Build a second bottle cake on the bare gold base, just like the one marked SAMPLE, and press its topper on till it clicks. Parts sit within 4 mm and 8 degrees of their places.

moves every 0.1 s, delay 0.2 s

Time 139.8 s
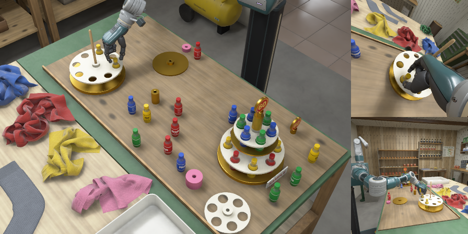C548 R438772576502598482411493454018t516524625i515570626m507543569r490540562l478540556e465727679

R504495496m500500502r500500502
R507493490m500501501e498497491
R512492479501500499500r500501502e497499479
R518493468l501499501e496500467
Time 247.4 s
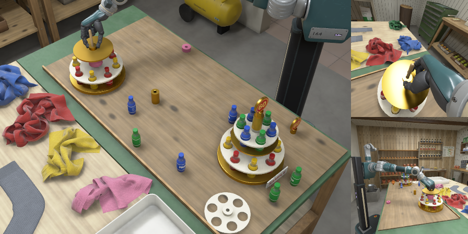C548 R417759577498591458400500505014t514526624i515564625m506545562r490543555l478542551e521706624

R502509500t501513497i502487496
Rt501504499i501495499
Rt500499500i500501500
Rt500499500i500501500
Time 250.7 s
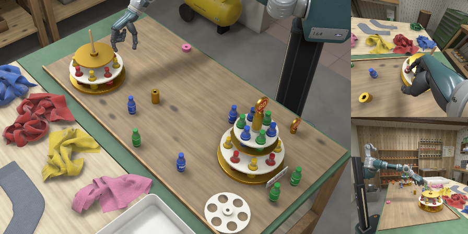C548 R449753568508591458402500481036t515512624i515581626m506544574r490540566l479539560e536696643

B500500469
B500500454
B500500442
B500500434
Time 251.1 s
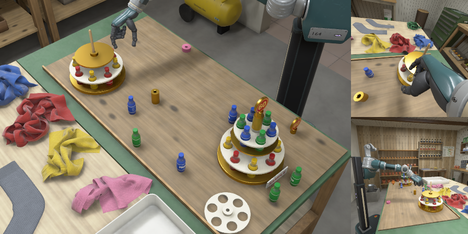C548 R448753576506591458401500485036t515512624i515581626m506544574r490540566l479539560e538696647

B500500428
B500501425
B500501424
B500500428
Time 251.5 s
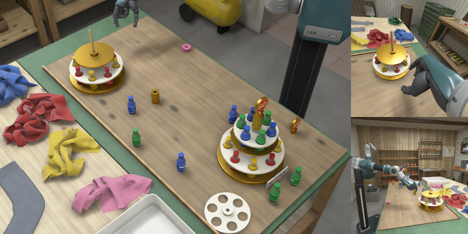C548 R448753618497591458400500506036t515512624i515581626m506544574r490540566l479539560e553697670

B501500434
B501500444
B500500456
B500500469
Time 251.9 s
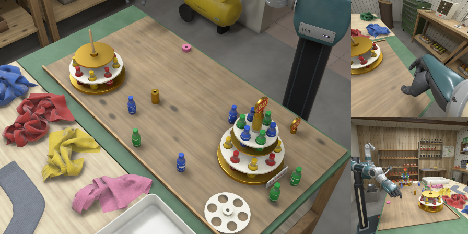C548 R456753652489591459403500524036t515512624i515581626m506544574r490540566l479539560e565697682

B500500484
hold
hold
hold
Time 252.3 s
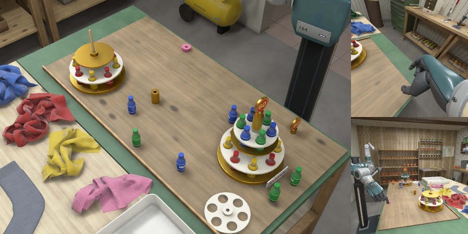C548 R462753670485591460406500534036t515512624i515581626m506544574r490540566l479539560e574697689

hold
R501499499
hold
hold
R504498495
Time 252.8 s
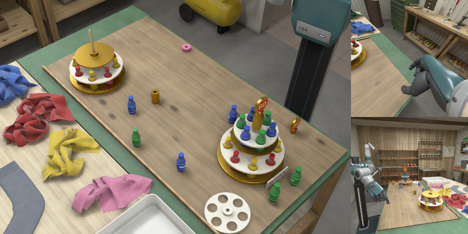C548 R462753669486591460406500534036t515512624i515581626m506544574r490540566l479539560e574697689

R508498491
R516504483500498500500
R523513475500496500500
R529521469500494500500
R532525466500491500500
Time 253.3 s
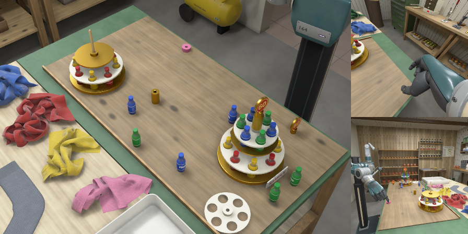C548 R467754665486591460405500532036t515512624i515581626m506544574r490540566l479539560e578694689

R534524463500489500500
R535520461500488500500e511504503
R537516461500488500500e513503503
R537514460500487500500e510503502
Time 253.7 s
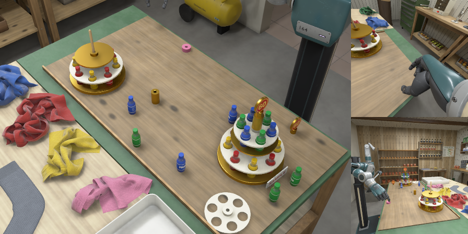C548 R480764651491591459402499519036t515512624i515581626m506544574r490540566l479539560e584692690

R537515460500487499500e506501501
R536517460500488499500e503501501
R534521462500489500500e499504501
R531524465500490500500e497514503
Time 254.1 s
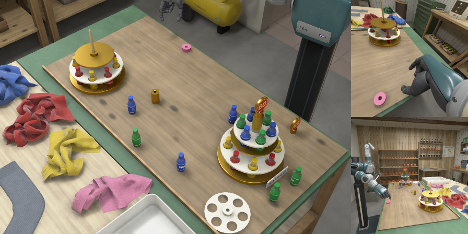C548 R496770635499591458400500501036t515512624i515581626m506544574r490540566l479539560e588692690

R524525473500492499500e497523505
R516525481500495499500e496525505
R508520489
R504514494500499500500
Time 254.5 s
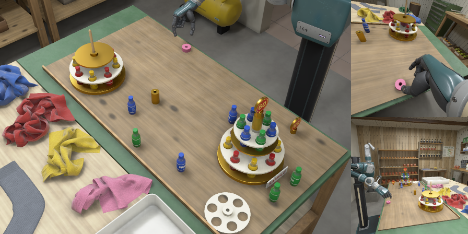C548 R508780623505591458401500489036t515512624i515581626m506544574r490540566l479539560e588701692

hold
R501502499
hold
R500500499
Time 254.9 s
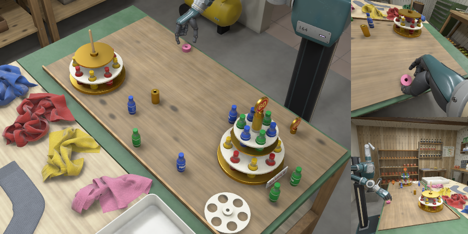C548 R510785621505591458401500487036t515512624i515581626m506544574r490540566l479539560e587704693

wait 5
R500500499
hold
hold
R500500498
hold
hold
R501503499
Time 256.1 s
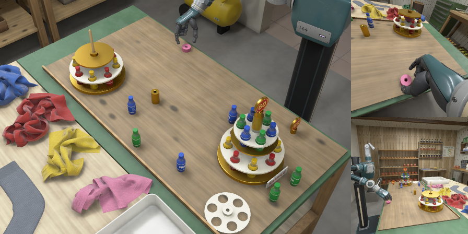C548 R509785621505591458401500487036t515512624i515581626m506544574r490540566l479539560e587704693

R501506499
R501510499
R501512499t500504500i500497500
R500512499t500506500i500495500
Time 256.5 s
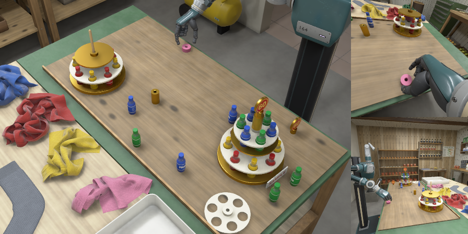C548 R510787621505591458401500487036t515512624i515581626m506544574r490540566l479539560e587706693

R500511499t500506500i500495500
R501508499t500504500i500494500
R501505499t500504500i500494500
Ri500494500
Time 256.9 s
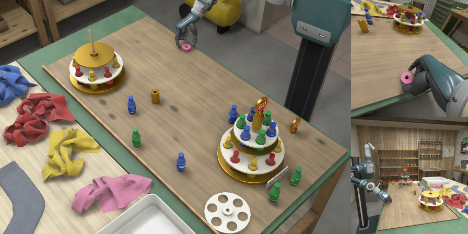C548 R510792621505591458401500487028t515517624i515577626m506544574r490540566l479539560e586710693

R500501499t500503500i500494500
Rt500499500i500498499
Rt501505499i501494498r500500499l500500499
Rt501511498i501490497m500500497r500500497l500500498
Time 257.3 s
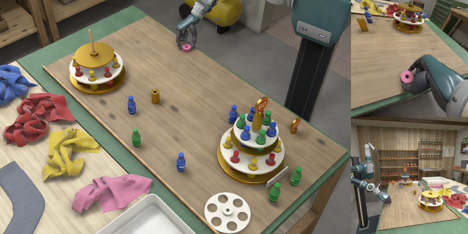C548 R510792621505591458401500487023t515520624i515572626m506544574r490540566l479539560e586711693

Rt501514498i502488498l501500497
R500499498m500500497r500500497
R499494498500501500500i501488498m500500497r500500497l501501497
R496488496500502500500m500500497r500500497
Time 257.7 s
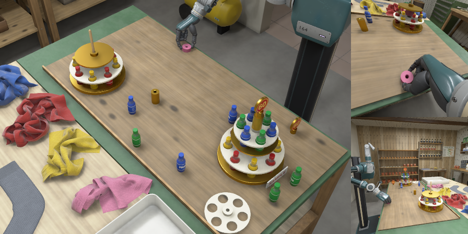C548 R510793621505591458401500487021t515521624i515570625m506544571r490540564l479539557e586711693

R488479493500503500500m500500497r500500497l500500498
R479472489500505500500m500500497r500501497l500500498e489501499
R469468484500507500500
R463467481500509500500m500500497r500501498l500501498
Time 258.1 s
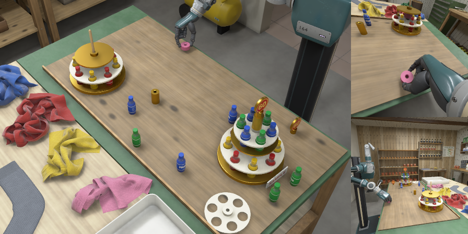C548 R506786620504591458400500491021t516521624i515570625m507544567r490540560l479540554e584710693

R459467479500509500500
R458469479500510500500e459509489
R458470479500510501500t500512497m500501498r499501499l500501499
R457471479500511501500
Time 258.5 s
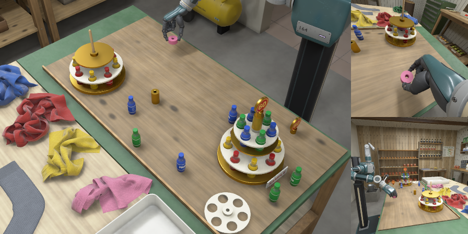C548 R490773612499590457400501503021t516521624i515570625m507544564r490541557l479540552e570713689

R457472478501511500500
R456473478500511500500t500512498r500501499e455503475
R456474478500511501500e456503474
R457473479500511501500e458502470
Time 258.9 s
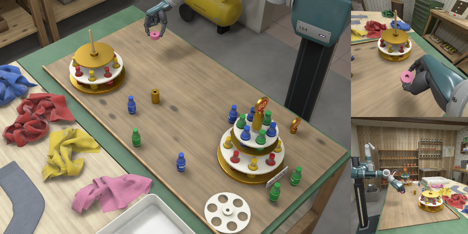C548 R474762604494591458401501517022t515521624i515570625m507545562r490542557l478541551e556714683

R458472479501511501500
R459470480500510501500
R460468480500509500500
R461467481500509500500
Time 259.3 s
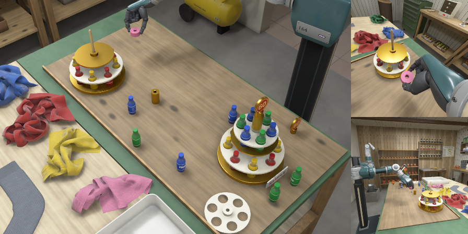C548 R453750594486591460406500533022t515521624i515570625m507545562r490542556l478541551e535714667

R460467480501508501500
R460468481501507501500
R460471481500504501500
R461477482
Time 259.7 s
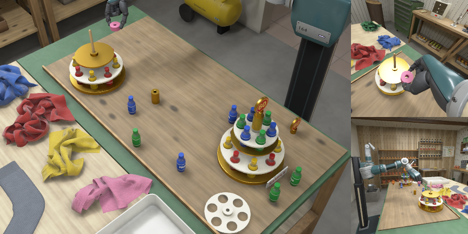C548 R435736586482591462410501544022t515521624i515570625m507545562r490542556l478541551e522712649

R467487485
R474498489
R485505494
R494508498
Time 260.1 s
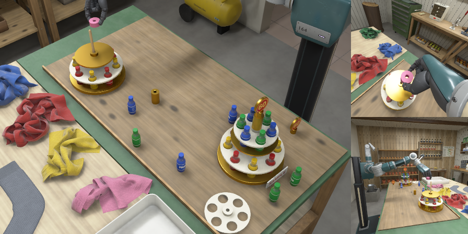C548 R421729579482591462411501546022t515521624i515570625m507545562r490542556l478541551e516710634

R500505501
hold
hold
hold
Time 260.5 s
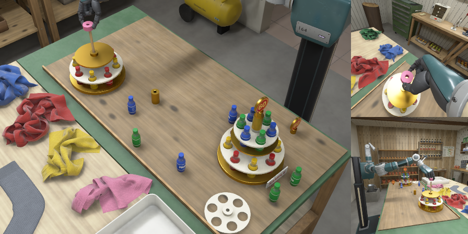C548 R416732577481591463411500546022t515521624i515570625m507545562r490542556l478541551e515710630

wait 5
R503498501
hold
hold
hold
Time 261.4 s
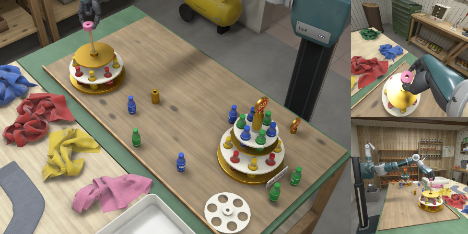C548 R417732577480591463411500546022t515521624i515570625m507545562r490542556l478541551e515710631

R503500501
R504501501499500501500
R503502501
R502503501t499512498r500501500
R502504499
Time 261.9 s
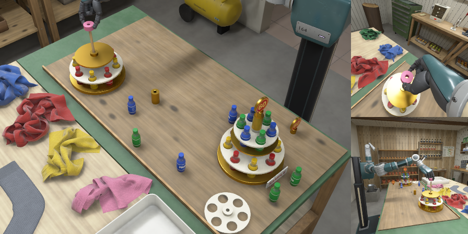C548 R417732578480590462411500546022t515521624i515570625m507545562r490542556l478541551e515711632

R502507499
R502511500
R502515501
R502521501e501503503
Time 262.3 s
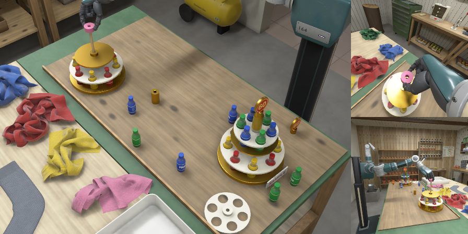C548 R417735578480590462411500546022t514521624i515570625m507545562r490543556l478541551e516712633

R502527500e501504503
R502533500
R502536500
R502533500
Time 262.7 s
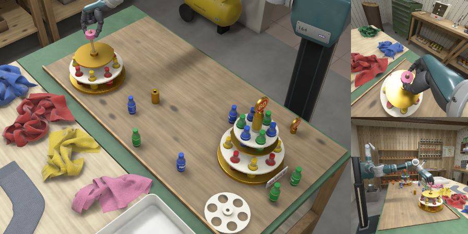C548 R417745578480590462411500546022t514521624i515570625m507545562r490543556l478541551e516714635

R502526500
R502517501
R502511501t501509498i502490498
Rt500503500i500497500
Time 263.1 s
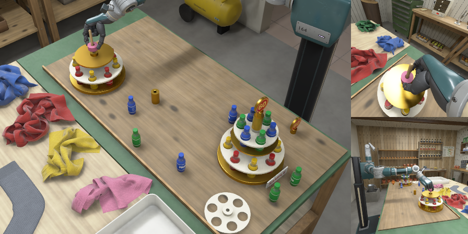C548 R417758578480590462411500546022t514521624i515570625m507545562r490543556l478541551e516716635

Rt500499500i500501500
Rt500499500i500501500
Rt500498500i500502500
Rt500498500i500502500
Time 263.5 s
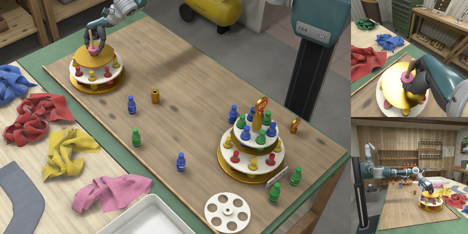C548 R417760578480590462411500546025t514519624i515572626m507545562r490543556l478541551e516717636

Rt500495500i500506500m500499502r500499501l500499501
Rt500492500i500509500m500499506r500500503l501498503
Rt501494500r500499504l501498505
Rt501497500m500500506
Rm500500506r500497504
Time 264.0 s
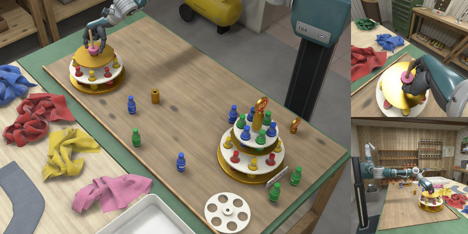C548 R417760578480590462411500546035t514512624i515581626m507544567r490542559l479539554e516717636

R502495500r500498504l500500502
R503489501m500500503
R503477502499498500500r500500502l500500502
R503465501499495501500r500500502
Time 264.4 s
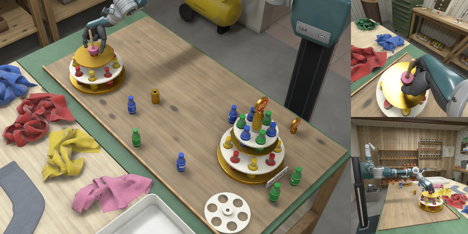C548 R417758578480590462411500546037t515511624i515582626m507544573r490540564l479539557e517716636

R503457496499493501500l500500502
R505455489499491501500t500501500i500499500
R509464478498490500500
R515477466498489500500t500505500i500495500l501500499
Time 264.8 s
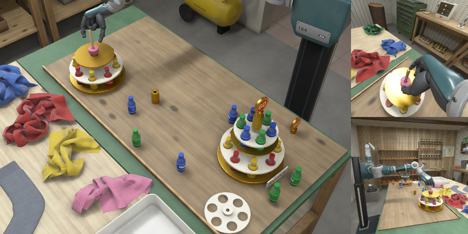C548 R418742576483589459408499538036t515511624i515582626m507544574r490540566l478539559e517713636

R519492457498489501500t500503500i500497500l501500500
R522503453498489501500t500503500i500497500
R522514455498492501500t500499500
R520521459499494500500t500501500e496504489
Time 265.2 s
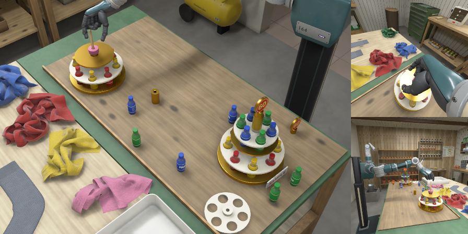C548 R425738560489588454403500523031t515515624i515578626m507544574r490540566l479539559e515713632

R515526471e497505491
R510528484e499505496
R505524494t500501500
R503516498
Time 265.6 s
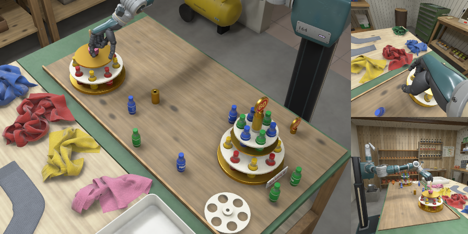C548 R432748547491588453402500518030t515516624i515577626m507544574r490540566l479539559e515715629

R502508500
hold
hold
hold
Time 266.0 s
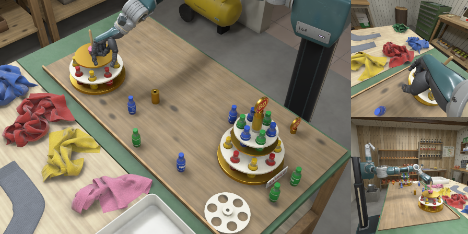C548 R432753546492588453402500518030t515516624i515577626m507544574r490540566l479539559e515716629

B500499505
B499497516
B497495531
B496492546
B495490557
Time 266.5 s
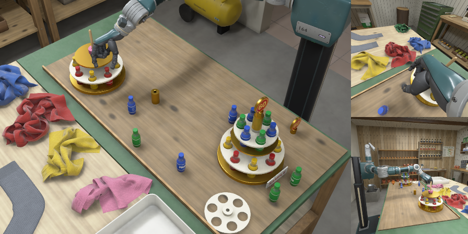C548 R433753539494588452401500514030t515516624i515577626m507544574r490540566l479539559e513716625

B495488566
B495487573
B495486577
B494486576
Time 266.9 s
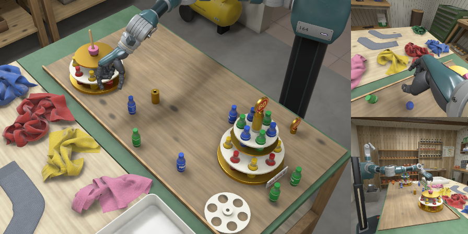C548 R445753506502588452400500495030t515516624i515577626m507544574r490540566l479539559e507716605

B494487573
B495488567
B496490558
B497492547
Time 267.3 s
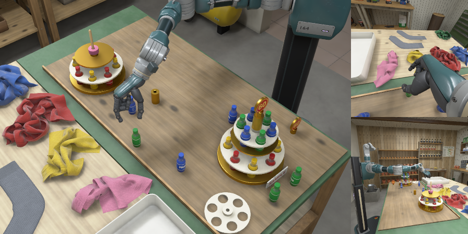C548 R463753475512588454403500476030t515516624i515577626m507544574r490540566l479539559e505716587

B497494534
B498497519
hold
hold
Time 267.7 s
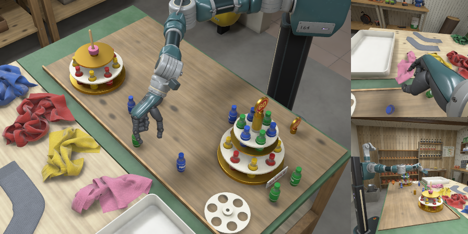C548 R478753456517588456407500464030t515516624i515577626m507544574r490540566l479539559e506716570

hold
hold
hold
R505498498
R511497495
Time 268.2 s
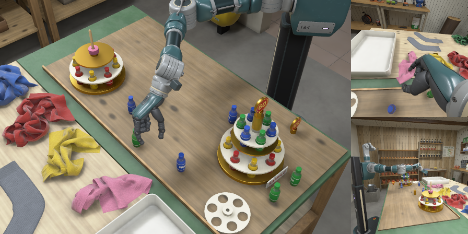C548 R478753456517588455407500464030t515516624i515577626m507544574r490540566l479539559e506716570

R521503487499498500500
R530512481499495500500
R537522476499491500500
R540525474498488499500
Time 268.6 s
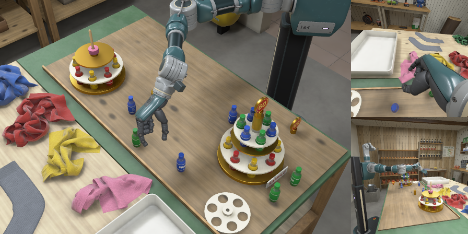C548 R484754453518587455407500462030t515516624i515577626m507544574r490540566l479539559e507717566

R542523472497486498500
R544519471497484498500
R545515470497483499500
R546513470498483499500
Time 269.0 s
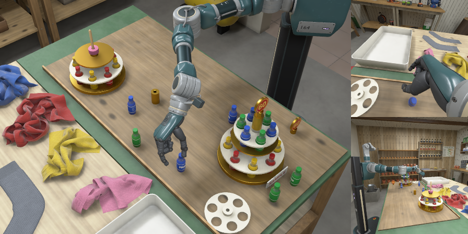C548 R501764441528586457416500446030t515516624i515577626m507544574r490540566l479539559e511721558

R546513469498484498500
R545516470498485498500
R543520471497486498500
R540522474498487498500
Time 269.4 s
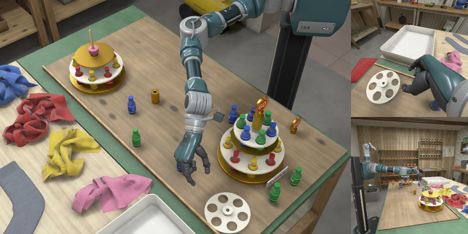C548 R520770428540584463431501427030t515516624i515577626m507544574r490540566l479539559e519726546

R531525480499490499500
R521524487499494499500
R511519494499497499500
R505513499499499500500
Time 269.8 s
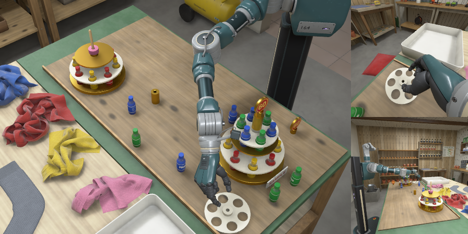C548 R535780418547582469445501417030t515516624i515577626m507544574r490540566l479539559e529732536

R502505501
hold
R502499501
hold
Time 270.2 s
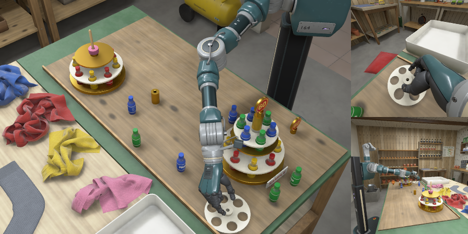C548 R537785417548582469446500416030t515516624i515577626m507544574r490540566l479539559e531734535

hold
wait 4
R501498502
R500498503
hold
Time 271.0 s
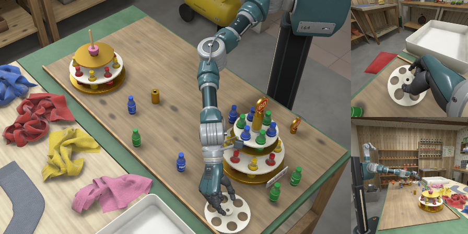C548 R537785417548582469446500416030t515516624i515577626m507544574r490540566l479539559e531734535

hold
hold
R502502501
R502505501
R502508501
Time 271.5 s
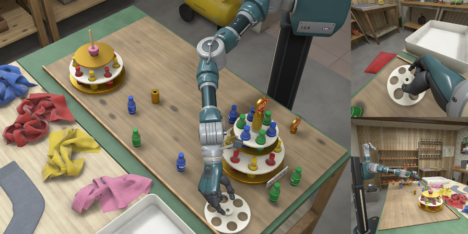C548 R537785417548582469446500416030t515516624i515577626m507544574r490540566l479539559e530734535

R502509502t500503500i500496500
R501509502t500505500i500493500
R501507502
R501506502t500504500i500493500
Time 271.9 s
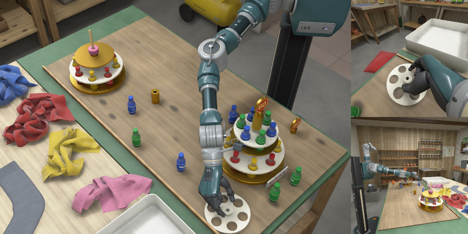C548 R537789417548582469446500416027t515518624i515575626m507544574r490540566l479539559e532736535

R502504501t500504500i500493500
Rt500504500i500493500
Rt500504500i500499499
Rt500501500i501496499
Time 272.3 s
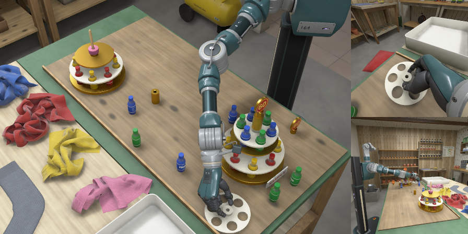C548 R536791417548582469446500416019t515522624i515568626m507544574r490540566l479539559e532737535

Rt500506499i501490498m500500499r500501499l500500499
R501499502t501512497i502484496m500500497r500500497l500500498
Rt501517496i502483495l501500497
R502498502m500500497r500500497
R501493503t501518496i503483495m500500497r500500497l501500497
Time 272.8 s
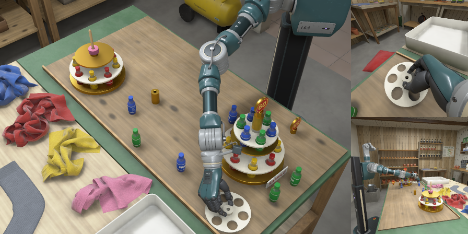C548 R537792417548582469446500416015t515523625i515563626m507544573r490540565l479539558e533737535

R500486504m500500497r500500497
R496475509m500500497r500500497l500500498
R491466516m500500497r500500497l500500498
R484462526500501500500
